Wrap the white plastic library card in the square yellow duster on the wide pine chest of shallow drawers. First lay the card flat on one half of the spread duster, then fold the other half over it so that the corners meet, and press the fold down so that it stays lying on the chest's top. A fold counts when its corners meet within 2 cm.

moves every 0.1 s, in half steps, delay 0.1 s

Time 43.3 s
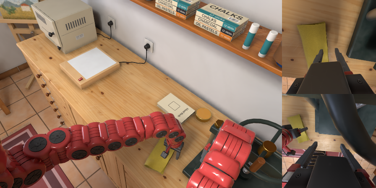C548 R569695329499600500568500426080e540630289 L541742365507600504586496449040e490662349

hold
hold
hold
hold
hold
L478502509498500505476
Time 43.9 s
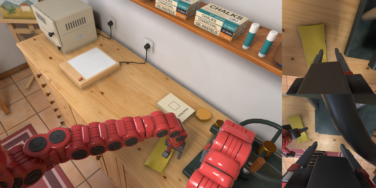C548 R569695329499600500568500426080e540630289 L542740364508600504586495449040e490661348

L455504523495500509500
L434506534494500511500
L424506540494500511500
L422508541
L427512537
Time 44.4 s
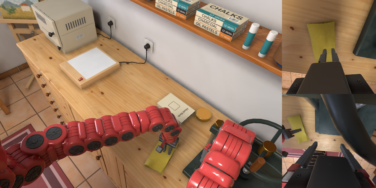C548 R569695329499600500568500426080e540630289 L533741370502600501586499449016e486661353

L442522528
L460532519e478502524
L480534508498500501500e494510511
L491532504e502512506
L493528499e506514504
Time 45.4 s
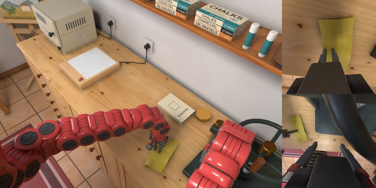C548 R569695328499600500568500426080e540630289 L523749375500600500586500449016e479664359

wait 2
L497478499
L496448500
L492418508
L487404516
L483402527
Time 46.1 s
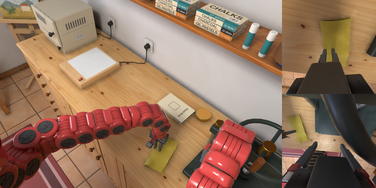C548 R569695329499600500568500426080e540630289 L523742376500600500586500449016e477660360

Re500494506 L479406533e487438527
Re501494508 L481418534e492430527
L482432529e495436524
L487454521
hold
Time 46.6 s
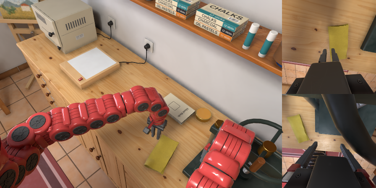C548 R569695329499600500568500426080e540630289 L520724382500600500586500449016e473647364

hold
hold
L497500499
hold
hold
Le506512498
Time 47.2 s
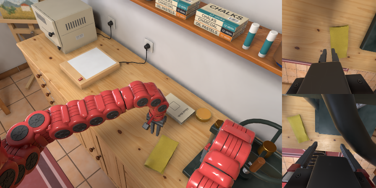C548 R569695329499600500568500426080e540630289 L519720383500600500586500449016e473645365

Le506524498
L499502498
L497504499500500500484
L492514486e499524492
L485530465e488530481
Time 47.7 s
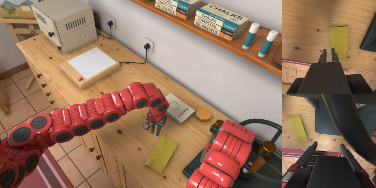C548 R569695329499600500568500426080e540630289 L519720383500600500586500449016e473649365

L478546442
L475556428
L489546431501504497500e482546451
L498532449e502566441
L492526464498500501500e516580435
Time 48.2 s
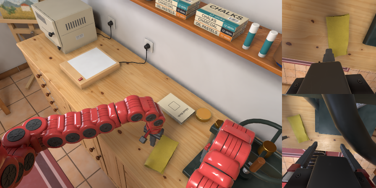C548 R569695329499600500568500426080e540630289 L516729372501600501585500448000e468656359

L484524476496496502500e516570439
R499502498 L478528479e512552452
L482524477497498503500e512534460
L486522477e514526466
R497500499 L488522477499498503500e515526463
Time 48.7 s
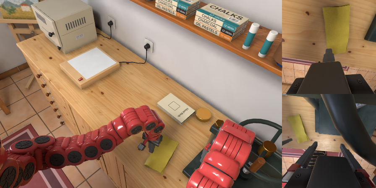C548 R569695329499600500568500426080e540630289 L514734366500600499586499449000e470669346

L487536469495500504500e517536458
L484552461493500505500e516544459
L487556469493500505500e513542473
L489556479495500504500e510536492
L494544492497500503500
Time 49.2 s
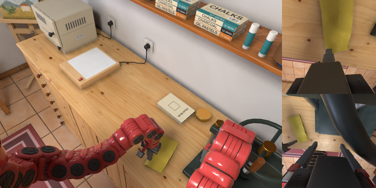C548 R569695329499600500568500426080e540630289 L512742360497600495586500449000e472678338

L497534497496500502500
L497528499
L497522499498500501500
hold
hold
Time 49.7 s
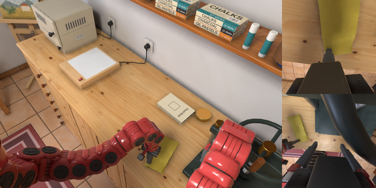C548 R569695329499600500568500426080e540630289 L512749360496600493586500449000e473682339

hold
L497504499
L497494499
L497482499
L497464499
L497454499e500460515
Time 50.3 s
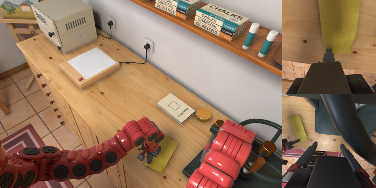C548 R569695329499600500568500426080e540630289 L512748360496600493586500449000e473682339

L497464499e496462521
Le495474519
hold
hold
L499498503500500500540
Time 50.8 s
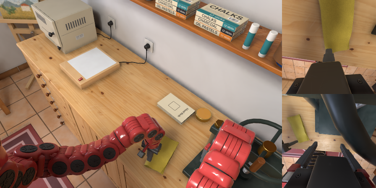C548 R569695329499600500568500426080e540630289 L512742360495600493586500449000e472677341

L516486517502500499540
L532470536505500496540e518464553
L535446559508500492540e508434577
L523430571511500491540e491410584
L493422578510500494540e470398584
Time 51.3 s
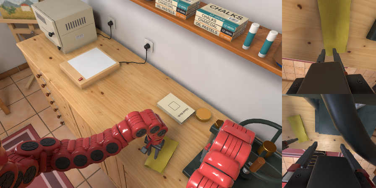C548 R569695329499600500568500426080e540630289 L517737365497600495586500449032e474672347

L472424579507500495534e459396584
L453432569e453410574
L451446555e454420562
L462466533e469450539
Le487470521
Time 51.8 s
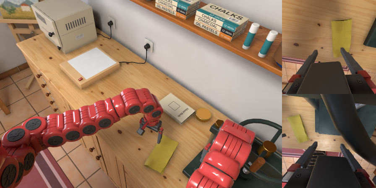C548 R569695329499600500568500426080e540630289 L513722380500600500586500449080e466653363

hold
R498502496
hold
hold
hold
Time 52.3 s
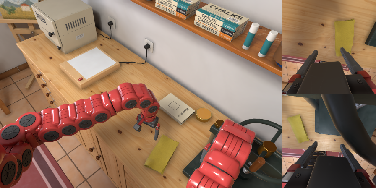C548 R569695329499600500568500426080e540629289 L510720382500600500586500449080e463649365

hold
hold
hold
hold
hold
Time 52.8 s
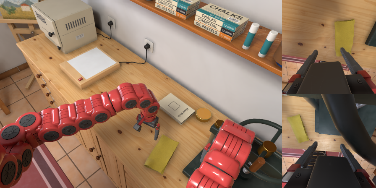C548 R569695329499600500568500426080e540629289 L510720382500600500586500449080e463650365

hold
hold
hold
hold
hold
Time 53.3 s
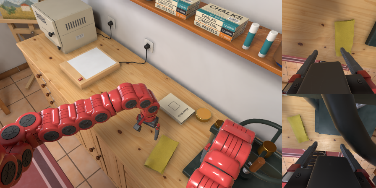C548 R569695329499600500568500426080e540629289 L510720382500600500586500449080e463650365

done
